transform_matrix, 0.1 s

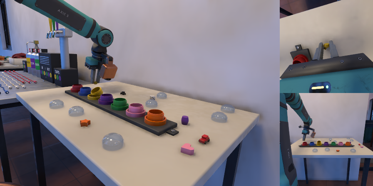R 620 -45 42, 7 29 -96, 97 -23 0, 21. Camera 0 -680 191, 84 50 -23, 52 -86 4
matrix: 0.222 0.973 0.066 0.620 0.930 -0.232 0.286 -0.045 0.294 -0.002 -0.956 0.042; gripper: 0.021

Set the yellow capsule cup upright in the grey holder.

matrix: 0.232 0.972 0.019 0.621 0.968 -0.233 0.091 -0.043 0.093 -0.003 -0.996 0.050; gripper: 0.018
